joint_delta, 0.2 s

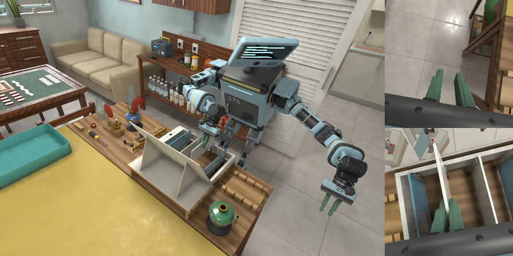R joints 117 7 -92 86 -115 84 80, 576 31 167, 45 -1 -89, 1 -100 1, 5. L joints 87 66 -37 58 -107 80 -16, 577 662 191, 46 1 -89, 0 -100 -1, 22. Torso joints 420. Base. Camera 1344 508 942, -65 -47 -59, -63 78 7

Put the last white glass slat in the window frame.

R496500480500492481510495 L504501501502499503501500 T498 B500500500
